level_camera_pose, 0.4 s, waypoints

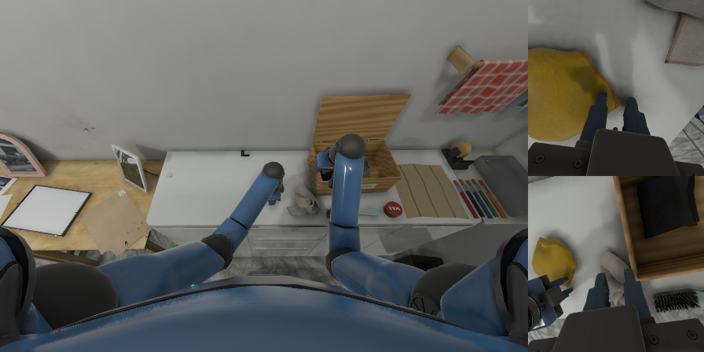R 214 638 429, -10 95 31, 99 10 3, 22. L 32 814 386, -1 100 0, 21 0 -98, 24. Base. Head 0 58. Camera 832, 0 85 53, 100 0 0
R554659357490595531599510503022 L508703347499600500521500402024 B500500500 E500500

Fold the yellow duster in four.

L508703347499600500521500402016
